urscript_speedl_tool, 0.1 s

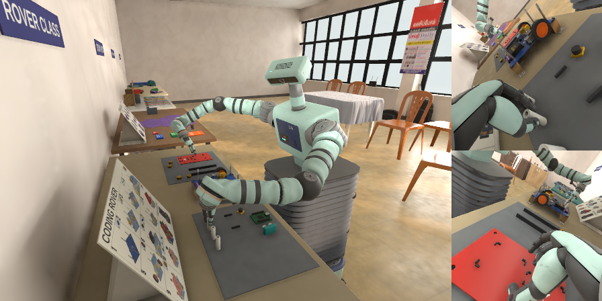R -201 524 1353, 29 95 11, 35 0 -94, 39, tips 13 4 97, 13 74 97, 5 37 63. L -66 523 692, 0 100 0, 34 0 -94, 7, tips 13 -28 104, 20 -47 105, 5 -48 104. Base. Camera 560, 0 35 94, 100 1 0

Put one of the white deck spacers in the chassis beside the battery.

speedl(in_tool([0.000, 0.000, 0.000, 0.00, 0.00, 0.00]), a=5) # right
rq_move(134) # right
set_thumb([0.000, 0.000, 0.000]) # right
set_index([0.000, 0.000, 0.000]) # right
set_middle([0.000, 0.000, 0.000]) # right
speedl(in_tool([0.004, -0.004, -0.065, 0.00, 0.00, 0.00]), a=5) # left
rq_move(255) # left
set_thumb([0.000, 0.000, 0.000]) # left
set_index([0.000, 0.000, 0.000]) # left
set_middle([0.001, 0.013, 0.006]) # left
set_base([0.000, 0.000, 0.00])
